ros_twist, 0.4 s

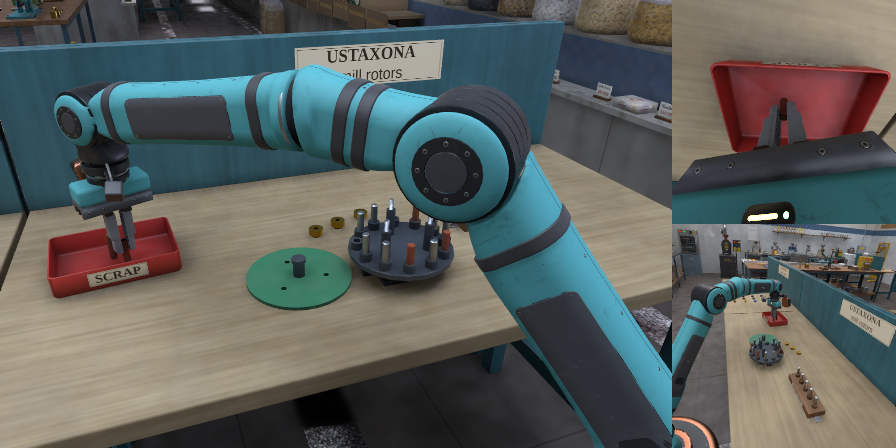R 967 169 845, 0 0 -100, 20 98 0, 10. Base. Camera 225 545 1294, 53 -70 -48, -79 -61 0

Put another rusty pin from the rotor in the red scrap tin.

twist: {linear: {x: 0.000, y: 0.000, z: 0.000}, angular: {x: 0.00, y: 0.00, z: 0.00}}
gripper: {position: 0.025}
cmd_vel: {linear: {x: 0.000, y: 0.000}, angular: {z: 0.000}}
